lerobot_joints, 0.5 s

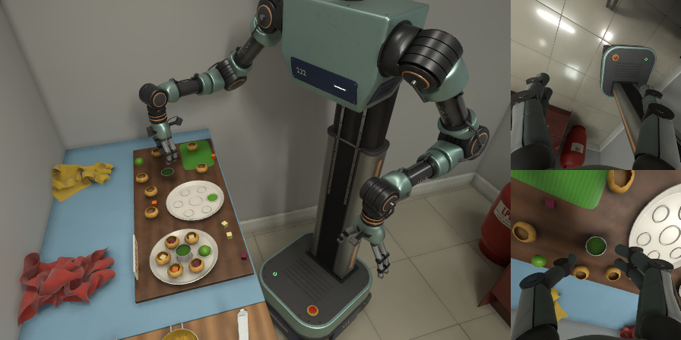R joints 1 40 99 40 -98 -84, 421 -432 116, 0 0 -100, 0 100 0, 55, tips 0 -37 146, 12 35 147, -12 35 147. L joints -43 13 130 10 -86 99, 189 270 44, 0 0 -100, 0 -100 0, 126, tips 0 75 145, 12 -74 147, -12 -74 147. Torso joints 808. Base. Camera 816 551 859, -50 -60 -63, -77 64 -1
{"right_j1.pos": 1.0, "right_j2.pos": 39.8, "right_j3.pos": 98.7, "right_j4.pos": 40.2, "right_j5.pos": -97.7, "right_j6.pos": -84.4, "right_grip.pos": 43, "right_thumb_x.pos": 0.0, "right_thumb_y.pos": -36.5, "right_thumb_z.pos": 145.7, "right_index_x.pos": 11.5, "right_index_y.pos": 35.2, "right_index_z.pos": 146.7, "right_middle_x.pos": -11.5, "right_middle_y.pos": 35.2, "right_middle_z.pos": 146.7, "left_j1.pos": -43.1, "left_j2.pos": 13.4, "left_j3.pos": 129.9, "left_j4.pos": 9.7, "left_j5.pos": -86.1, "left_j6.pos": 98.5, "left_grip.pos": 100, "left_thumb_x.pos": 0.0, "left_thumb_y.pos": 75.1, "left_thumb_z.pos": 145.4, "left_index_x.pos": 11.5, "left_index_y.pos": -74.1, "left_index_z.pos": 146.5, "left_middle_x.pos": -11.5, "left_middle_y.pos": -74.1, "left_middle_z.pos": 146.5, "t1.pos": 808.2, "forward.pos": 0.0, "left.pos": 0.0, "turn_left.pos": 0.0}

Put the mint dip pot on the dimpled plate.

{"right_j1.pos": 2.8, "right_j2.pos": 34.7, "right_j3.pos": 91.6, "right_j4.pos": 34.9, "right_j5.pos": -94.3, "right_j6.pos": -91.3, "right_grip.pos": 45, "right_thumb_x.pos": 0.0, "right_thumb_y.pos": -37.5, "right_thumb_z.pos": 145.7, "right_index_x.pos": 11.5, "right_index_y.pos": 36.6, "right_index_z.pos": 146.6, "right_middle_x.pos": -11.5, "right_middle_y.pos": 36.6, "right_middle_z.pos": 146.6, "left_j1.pos": -43.1, "left_j2.pos": 13.4, "left_j3.pos": 129.9, "left_j4.pos": 9.7, "left_j5.pos": -86.1, "left_j6.pos": 98.5, "left_grip.pos": 100, "left_thumb_x.pos": 0.0, "left_thumb_y.pos": 75.2, "left_thumb_z.pos": 145.4, "left_index_x.pos": 11.5, "left_index_y.pos": -74.1, "left_index_z.pos": 146.5, "left_middle_x.pos": -11.5, "left_middle_y.pos": -74.1, "left_middle_z.pos": 146.5, "t1.pos": 808.2, "forward.pos": 0.0, "left.pos": 0.1, "turn_left.pos": 0.0}
